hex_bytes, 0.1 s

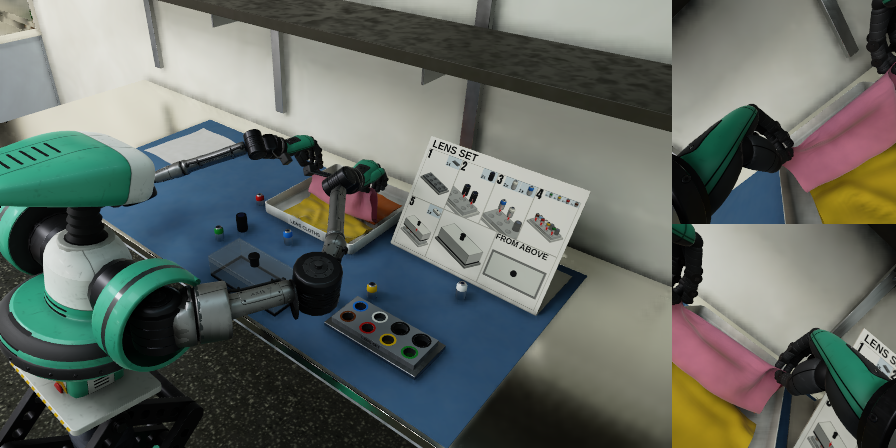R 84 783 1353, 23 86 45, 45 -51 73, 0, tips 16 42 123, 21 56 125, 4 57 125, -12 50 122, -28 53 109. L -58 787 1486, 40 87 29, -68 49 -55, 0, tips 15 -40 124, 21 -53 126, 4 -52 124, -13 -47 122, -28 -49 109. Base. Camera 906, 0 55 83, 100 0 0

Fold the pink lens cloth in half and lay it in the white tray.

8057C181E800800800FF880080080080080080080080080080080080080080080080983D81D800800800FFF800800800800800800800800800800800800800800800800800800
